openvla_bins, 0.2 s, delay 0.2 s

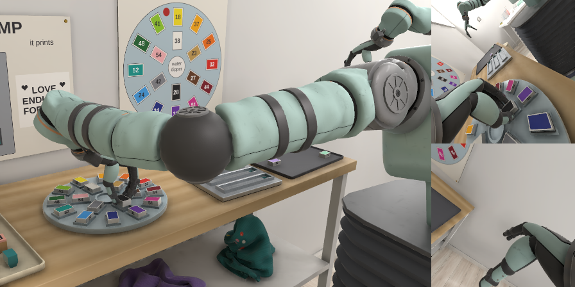R 424 -203 1300, -5 95 31, -54 -29 79, 81, tips 13 -10 103, 18 89 104, 3 90 105. L -178 101 830, -2 94 34, -66 24 -71, 14, tips 12 -26 104, 17 -52 105, 3 -53 105. Base. Camera 1199, 5 -95 -31

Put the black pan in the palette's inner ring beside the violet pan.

128 128 128 128 128 128 255 128 128 128 128 128 128 128 128 128 129 128 129 128 128 128 0 128 128 128 128 128 128 128 128 128 128 128 128
